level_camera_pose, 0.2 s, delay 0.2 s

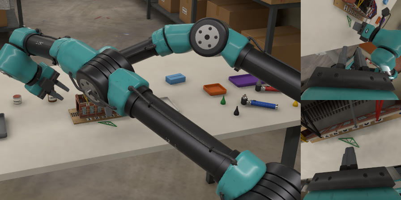R -136 728 1372, 0 100 0, 97 0 24, 0. L -273 605 1266, 64 67 37, 55 -74 39, 22. Camera 784, 1 45 90, 100 -1 0
R466682593500600500597500524000 L432651566564567537555426539022

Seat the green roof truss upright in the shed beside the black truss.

R465689595501600499597499523001
